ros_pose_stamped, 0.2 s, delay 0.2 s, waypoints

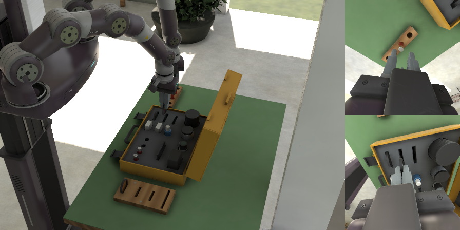R 375 195 119, 0 -1 -100, 100 -5 0, 6. L 353 368 94, 0 -1 -100, -88 -48 1, 28. Base. Camera 773 -1083 1177, -21 74 -64, 96 28 0
right_pose: {position: {x: 0.3747, y: 0.1948, z: 0.1190}, orientation: {x: 0.724, y: 0.690, z: -0.004, w: 0.002}}
right_gripper: {position: 0.0058}
left_pose: {position: {x: 0.3526, y: 0.3680, z: 0.0943}, orientation: {x: 0.861, y: -0.509, z: 0.001, w: 0.005}}
left_gripper: {position: 0.0275}
base: {forward: 0.0000, left: 0.0000, turn_left: 0.000}

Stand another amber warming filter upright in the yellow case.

right_pose: {position: {x: 0.3740, y: 0.2036, z: 0.1071}, orientation: {x: 0.723, y: 0.691, z: 0.002, w: -0.002}}
right_gripper: {position: 0.0000}
left_pose: {position: {x: 0.3572, y: 0.4059, z: 0.0812}, orientation: {x: 0.856, y: -0.517, z: -0.003, w: 0.001}}
base: {forward: -0.0001, left: 0.0003, turn_left: 0.000}
